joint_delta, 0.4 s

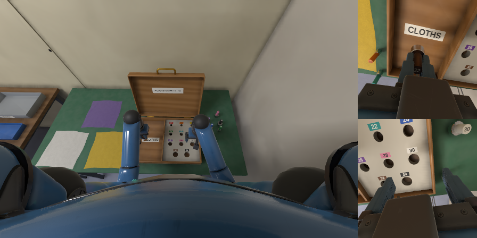R joints -21 -4 117 0 -113 21, 377 -99 132, 0 0 -100, 0 -100 0, 94. L joints 0 -4 117 0 -114 0, 398 216 133, 0 0 -100, 0 -100 0, 17. Torso joints 815. Base. Head 0 60. Camera 96 0 874, 50 0 -87, 0 -100 0

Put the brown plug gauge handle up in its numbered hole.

R514478519500503486487 L451484514500502549483
